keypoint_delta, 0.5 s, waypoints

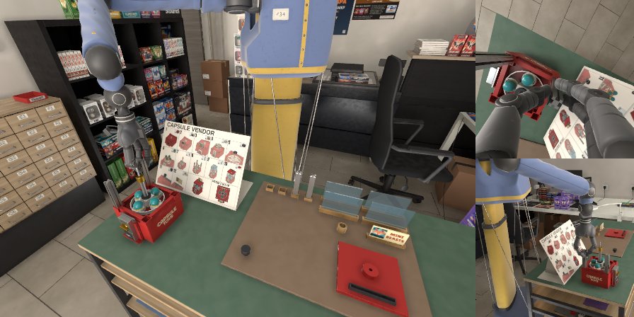R -377 455 666, -2 100 2, 6 -2 100, 7, tips 0 -17 177, 15 9 176, -15 17 178. Base. Camera 650, -1 55 84, 100 2 0

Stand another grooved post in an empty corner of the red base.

R500501500499500486501499514t500491500i500510501m500508500 B500500500
